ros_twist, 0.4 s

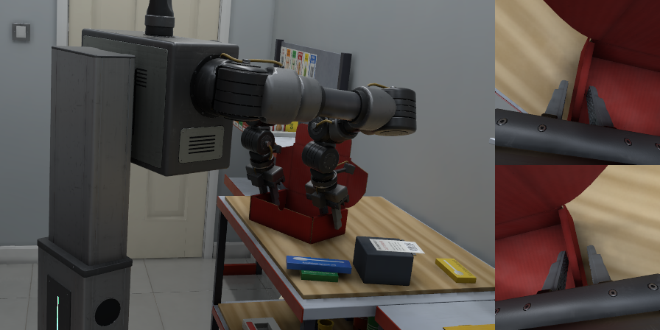R 550 -152 60, 40 1 -92, 2 -100 0, 30. L 543 76 57, 38 1 -92, 2 -100 0, 30. Base. Camera -794 -1184 599, 68 70 -23, 73 -68 8

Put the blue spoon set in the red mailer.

right_twist: {linear: {x: -0.150, y: -0.081, z: 0.122}, angular: {x: 0.14, y: 0.65, z: -0.44}}
right_gripper: {position: 0.030}
left_twist: {linear: {x: -0.081, y: 0.107, z: 0.134}, angular: {x: 0.00, y: 0.31, z: 0.01}}
left_gripper: {position: 0.030}
cmd_vel: {linear: {x: 0.000, y: 0.000}, angular: {z: 0.000}}
